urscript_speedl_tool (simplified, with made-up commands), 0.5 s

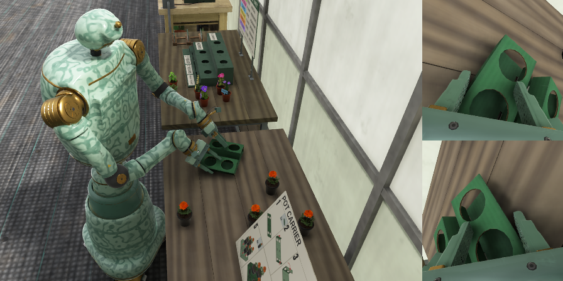R 20 1079 1154, 76 65 -4, -52 56 -65, 60. L 66 1072 1299, 67 70 -26, 6 -39 -92, 63. Base. Camera 1919, 0 63 77, 100 -1 0

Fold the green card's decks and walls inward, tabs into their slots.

right: speedl(in_tool([0.000, 0.000, 0.000, 0.00, 0.00, 0.00]), a=5)
right: rq_move(116)
left: speedl(in_tool([-0.005, 0.002, 0.003, 0.00, 0.00, 0.00]), a=5)
left: rq_move(109)
set_base([0.000, 0.000, 0.000])
